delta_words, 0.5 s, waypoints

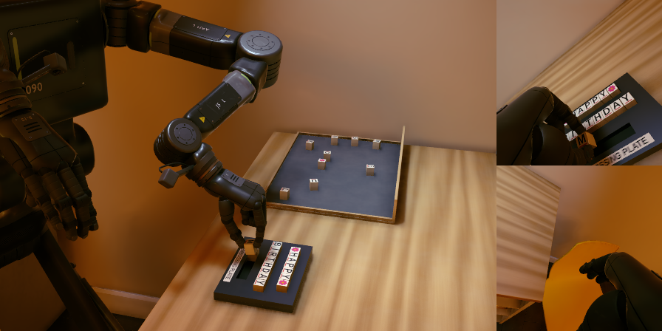R -252 375 695, 0 100 0, 81 0 -59, 96, tips 15 -12 123, 21 106 124, 4 106 125, -13 107 122, -28 104 102. L 4 560 923, 18 98 -5, -95 19 27, 6, tips 15 -31 124, 16 -58 125, 6 -45 63, -10 -43 56, -22 -41 51. Base. Camera 619, 0 41 91, 100 0 0

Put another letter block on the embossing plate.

R right 0 tipaway 0 L left 3 down 17 away 2 ccw 2 close 6t501486496i502513495m500500500r500501500l501501501 B500500500
